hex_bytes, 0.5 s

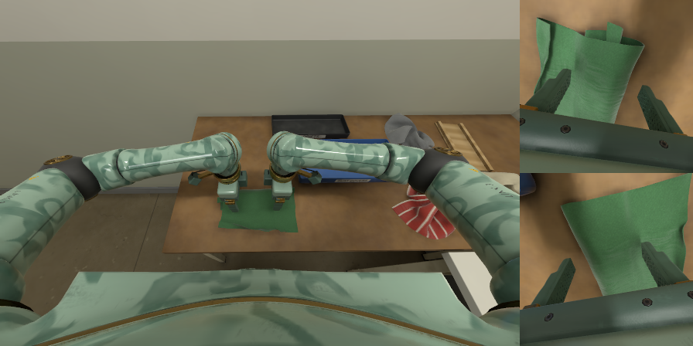R 52 501 238, -4 100 0, 0 0 -100, 87. L -75 501 233, 5 100 -1, 0 1 100, 88. Base. Head 0 58. Camera 546, 0 85 53, 100 0 0

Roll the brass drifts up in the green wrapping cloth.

81180496A80080080034E80A7FE96C800800800332800800800800800
